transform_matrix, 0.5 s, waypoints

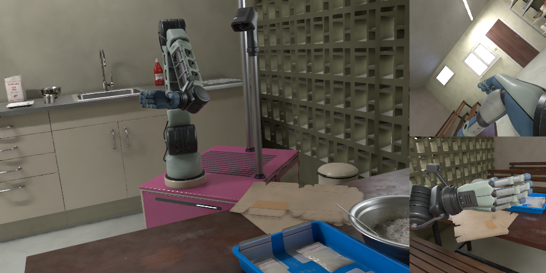R 656 128 325, 89 45 11, 43 -89 14, 81, tips 13 -10 103, 18 89 104, 3 90 105, -11 90 102, -24 88 86. Camera 1699 931 478, -83 -51 -22, -50 86 -8
matrix: -0.154 0.431 0.889 0.656 0.075 -0.892 0.445 0.128 0.985 0.135 0.105 0.325; gripper: 0.081; thumb: 0.013 -0.010 0.103; index: 0.018 0.089 0.104; middle: 0.003 0.090 0.105; ring: -0.011 0.090 0.102; little: -0.024 0.088 0.086

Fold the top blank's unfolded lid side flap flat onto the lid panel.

matrix: 0.122 0.569 0.813 0.623 0.506 -0.741 0.442 0.271 0.854 0.358 -0.378 0.262
